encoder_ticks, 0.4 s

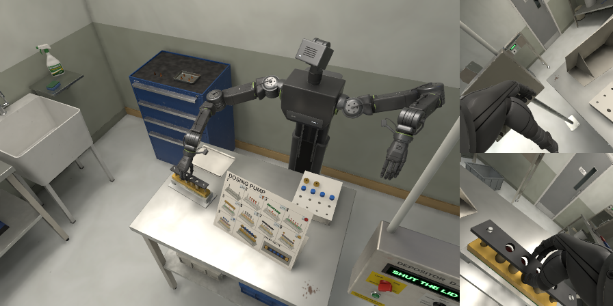R joints 64 61 -68 77 66 -51 24, 617 -417 1029, 0 2 -100, 100 -8 0, 30, tips 12 18 104, 19 61 106, 5 61 105, -8 36 47, -18 35 43. L joints 37 117 -17 118 108 -64 20, 392 412 1303, 0 0 -100, -100 0 0, 81, tips 13 10 103, 18 -89 104, 3 -90 105, -11 -90 102, -24 -88 86. Torso joints 839. Base. Camera 1322 306 2197, -58 -38 -72, -50 87 -5
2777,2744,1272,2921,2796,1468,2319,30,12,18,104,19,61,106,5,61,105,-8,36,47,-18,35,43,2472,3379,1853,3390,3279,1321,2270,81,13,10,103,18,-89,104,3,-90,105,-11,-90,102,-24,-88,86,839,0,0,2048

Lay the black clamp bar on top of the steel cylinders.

2776,2738,1272,2912,2796,1471,2314,15,15,48,93,18,45,101,5,46,100,-8,37,47,-18,35,43,2473,3379,1853,3390,3279,1321,2270,81,13,10,103,18,-89,104,3,-90,105,-11,-90,102,-24,-88,86,839,0,0,2048
